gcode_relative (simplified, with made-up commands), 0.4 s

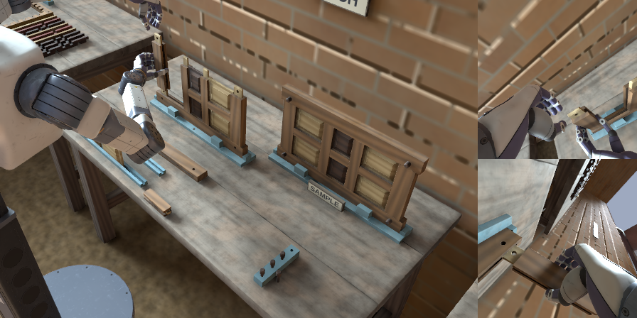R 701 83 172, 96 -22 -18, 22 97 -6, 44, tips 13 13 124, 21 72 125, 4 72 125, -12 71 121, -27 76 109. L 712 105 333, 0 0 -100, -97 22 0, 19, tips 15 -30 124, 21 -64 125, 4 -64 126, -13 -65 121, -27 -66 109. Base. Camera -447 -1008 1098, 63 40 -66, 55 -84 1

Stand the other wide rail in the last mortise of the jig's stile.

T1 G91 G1 X0.0 Y0.0 Z0.0 A0.0 B0.0 C0.0 S29.2
T2 G91 G1 X-4.2 Y-21.4 Z-30.8 A0.0 B0.0 C0.0 S10.9
T2 M100 (thumb) 0.2 -4.2 0.0
T2 M100 (index) 0.0 4.1 0.0
T2 M100 (middle) 0.0 5.1 -1.0
T2 M100 (ring) 0.0 5.1 0.0
T2 M100 (little) 0.0 4.0 0.0
